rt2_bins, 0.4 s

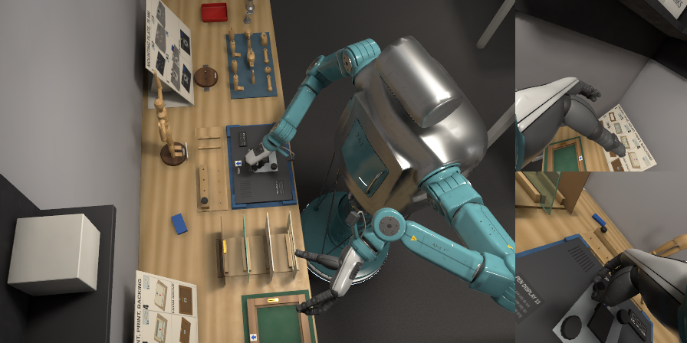R 382 -234 53, -1 1 -100, 100 -9 -1, 5, tips 11 32 124, 22 59 125, 7 44 70. L 510 311 608, 79 -37 -49, -37 -92 11, 96, tips 15 12 123, 21 -106 124, 4 -106 125. Base. Camera 705 472 1591, -19 -40 -90, -92 38 3

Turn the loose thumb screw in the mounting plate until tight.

0 128 128 128 128 128 128 255 127 127 129 127 130 129 128 128 129 128 128 128 128 128 128 0 128 128 128 128 128 128 128 128 128 128 128 128
